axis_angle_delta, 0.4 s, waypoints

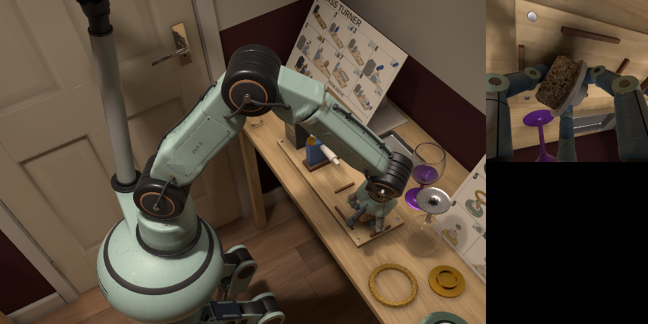R 398 -196 51, 8 31 -95, 24 92 32, 34, tips 0 -31 145, 19 11 146, -20 10 145. Base. Camera -72 -762 1101, 19 63 -75, 90 -42 -13

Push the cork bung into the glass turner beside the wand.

position: 0.0 0.0 0.8; gripper: 1.9; thumb: 0.0 1.6 -0.6; index: -2.0 -1.2 -1.1; middle: 1.9 -0.9 -0.9
